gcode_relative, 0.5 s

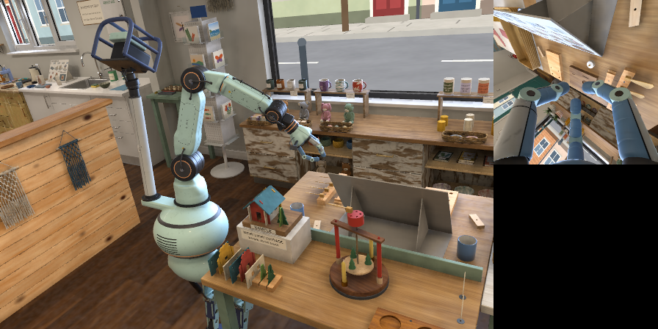R 183 -533 294, 22 -60 -77, 49 75 -44, 24, tips 0 -20 146, 18 10 146, -17 10 146. Base. Camera -1190 -1162 987, 73 53 -42, 53 -84 -14

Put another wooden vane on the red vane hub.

G91 G1 X85.0 Y14.1 Z-49.7 A6.8 B2.1 C6.5 S23.5
M100 (base) 0.4 -0.1 0.0
